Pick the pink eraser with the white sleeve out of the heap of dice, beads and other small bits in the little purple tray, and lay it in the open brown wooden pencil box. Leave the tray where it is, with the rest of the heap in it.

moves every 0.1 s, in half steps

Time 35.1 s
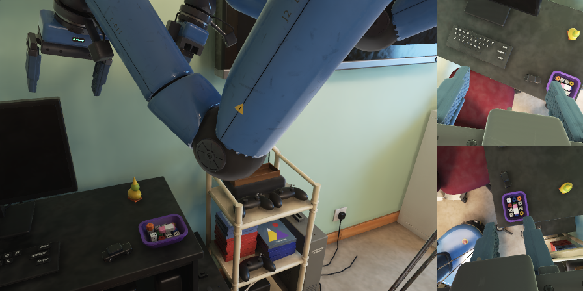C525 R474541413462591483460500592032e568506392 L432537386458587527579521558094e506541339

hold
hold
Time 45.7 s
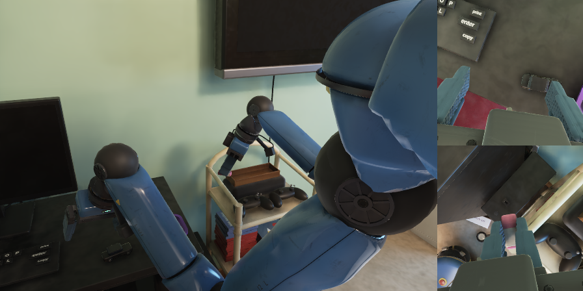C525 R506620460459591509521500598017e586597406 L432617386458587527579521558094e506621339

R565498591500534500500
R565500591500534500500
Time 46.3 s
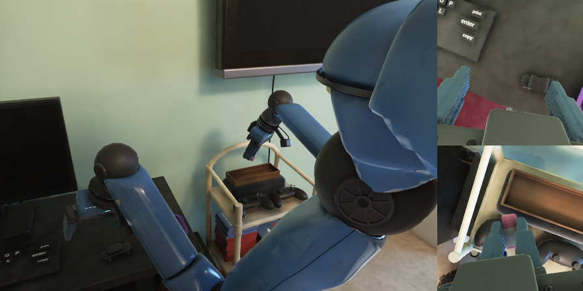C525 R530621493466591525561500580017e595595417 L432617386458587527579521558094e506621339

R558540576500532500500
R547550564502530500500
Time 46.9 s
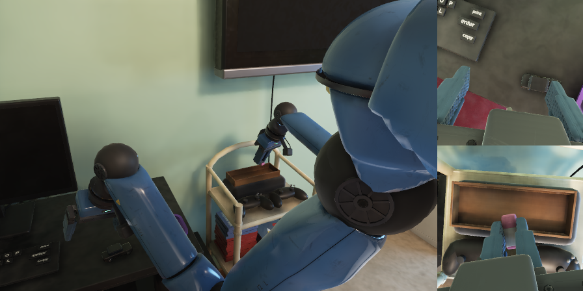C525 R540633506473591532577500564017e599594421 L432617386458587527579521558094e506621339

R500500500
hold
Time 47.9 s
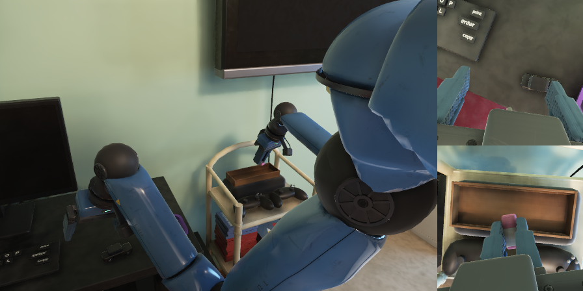C525 R540633506473591532577500564017e599594421 L432617386458587527579521558094e506621339

hold
hold
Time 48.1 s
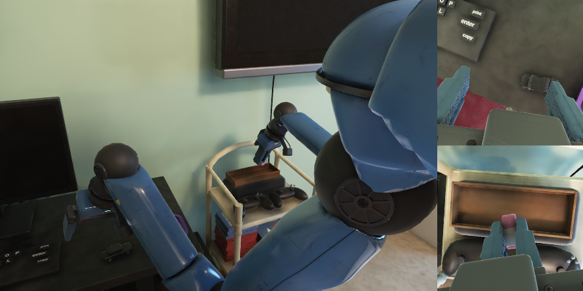C525 R540633506473591532577500564017e599594421 L432617386458587527579521558094e506621339

hold
hold
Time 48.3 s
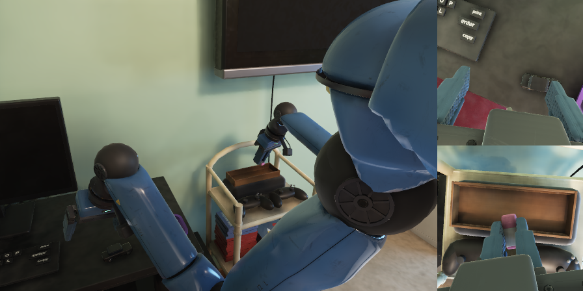C525 R540633506473591532577500564017e599594421 L432617386458587527579521558094e506621339

hold
R493510505
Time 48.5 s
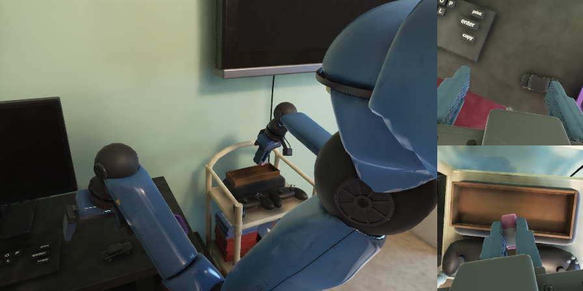C525 R540633506473591532577500564017e599594421 L432617386458587527579521558094e506621339

R487522515
R480540524
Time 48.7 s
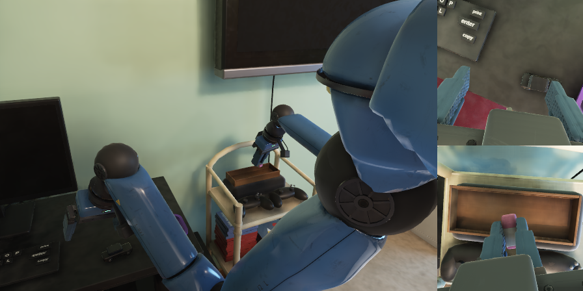C525 R538637508473591532577500564017e598592423 L432617386458587527579521558094e506621339

R479552527502500500500
R487552517
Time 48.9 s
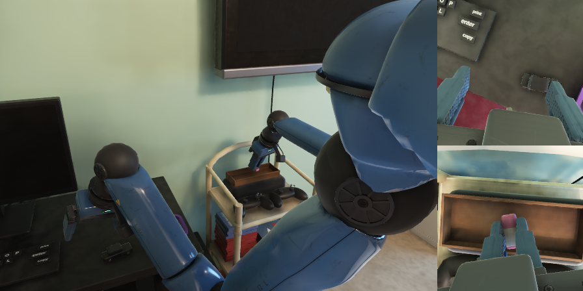C525 R535643511473591532577500564017e596586425 L432617386458587527579521558094e506621339

R497544505
R500532500
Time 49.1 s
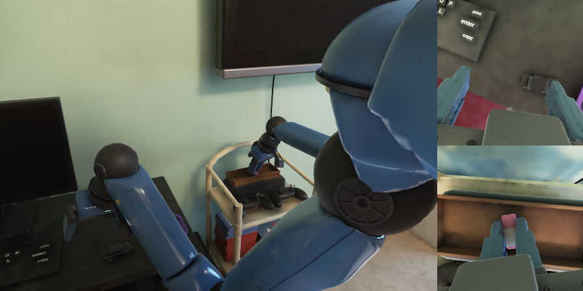C525 R535648511473591532577500564017e595584426 L432617386458587527579521558094e506621339

R500522500
hold
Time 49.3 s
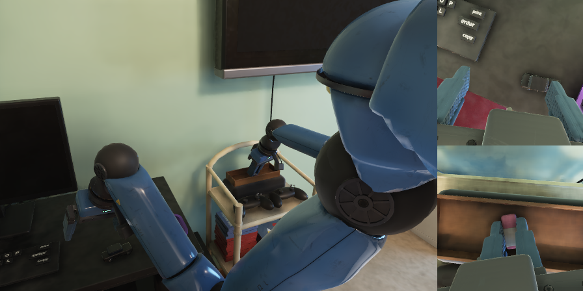C525 R535650511473591533577500564017e595583427 L432617386458587527579521558094e506621339

hold
hold
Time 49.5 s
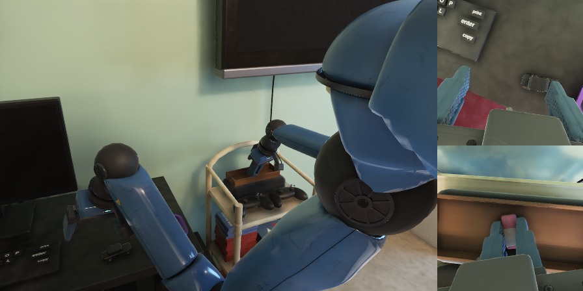C525 R535650511473591533577500564017e595583427 L432617386458587527579521558094e506621339

hold
hold
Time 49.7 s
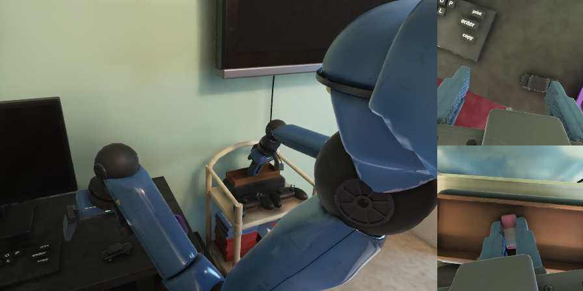C525 R535650511473591533577500564017e595583427 L432617386458587527579521558094e506621339

hold
R500502500500500500515
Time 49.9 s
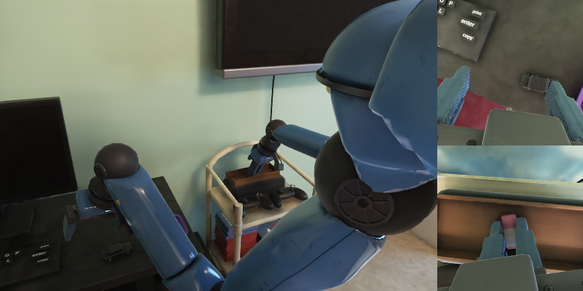C525 R535650511473591533577500564017e595583427 L432617386458587527579521558094e506621339

R500502500500500500510
hold
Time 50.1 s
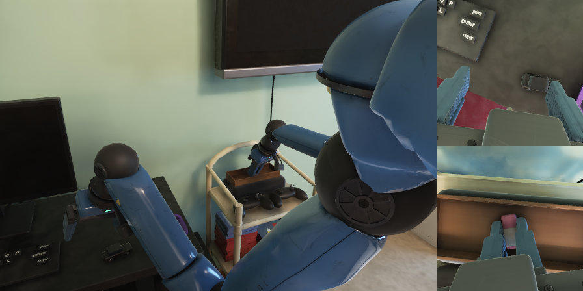C525 R535650511473591533577500564017e595583427 L432617386458587527579521558094e506621339

hold
hold
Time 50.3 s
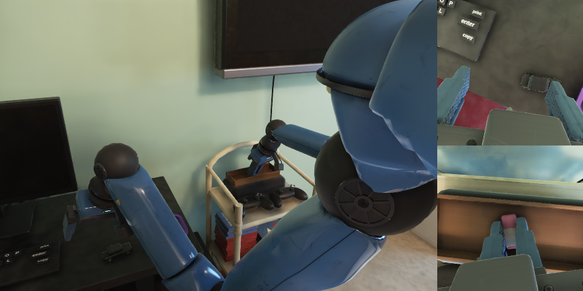C525 R535650511473591533577500564017e595583427 L432617386458587527579521558094e506621339

hold
hold
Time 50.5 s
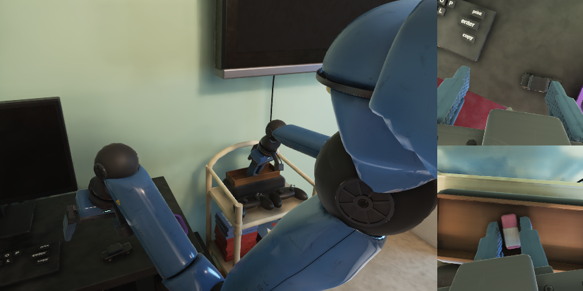C525 R535650511473591533577500564027e595583427 L432617386458587527579521558094e506621339

R500500500
R500492500
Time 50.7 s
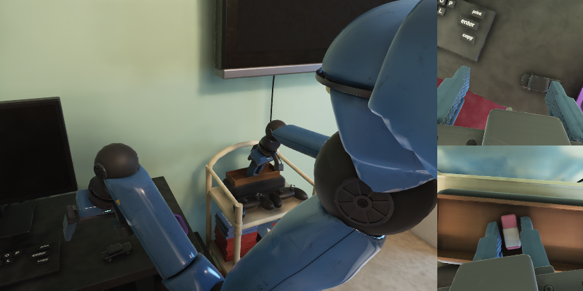C525 R535650511473591533577500564027e595583427 L432617386458587527579521558094e506621339

R500480500
R502462498
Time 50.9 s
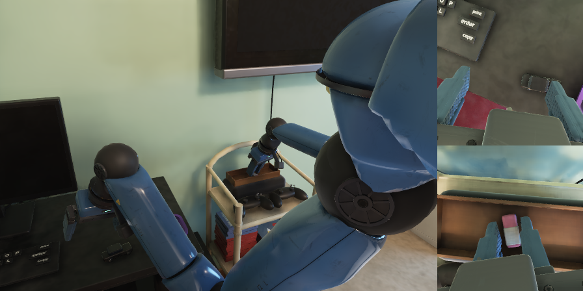C525 R535647511473591533577500564027e595584426 L432617386458587527579521558094e506621339

R503444493
R507432484
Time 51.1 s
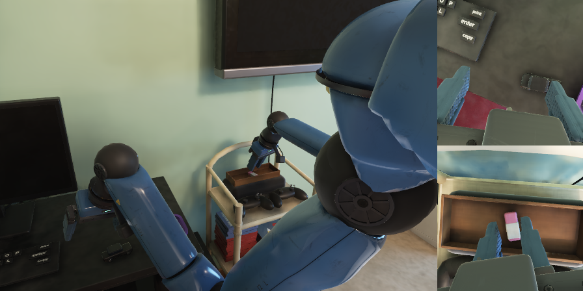C525 R536640510473590533577500564027e596587425 L432617386458587527579521558094e506621339

R514432469
R515442464
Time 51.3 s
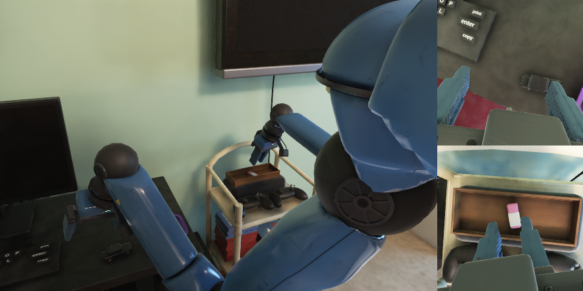C525 R538633507473590533577500564027e598591422 L432617386458587527579521558094e506621339

R513460471
R507478482
